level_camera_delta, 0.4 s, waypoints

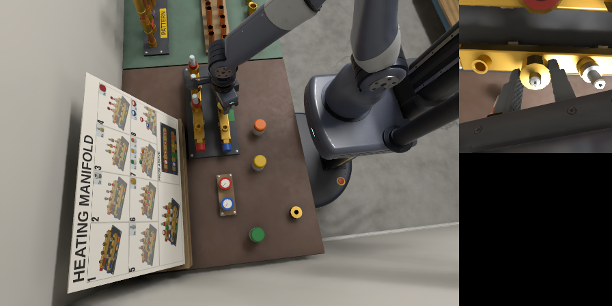R 1 716 399, 1 100 0, -43 0 90, 34. Base. Camera 801, 3 95 31, 100 -3 0

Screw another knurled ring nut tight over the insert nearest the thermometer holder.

R499499499501605500491 B500500500
